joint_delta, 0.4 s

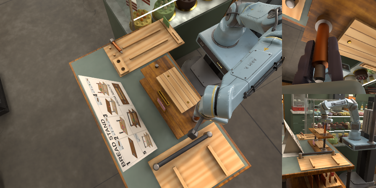R joints -53 46 -46 63 -118 -99 2, 580 323 247, 0 0 -100, 66 -75 0, 20. Torso joints 522. Base. Camera 798 332 853, -11 -30 -95, -87 48 -5

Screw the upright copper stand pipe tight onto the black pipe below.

R466505440525540493955480
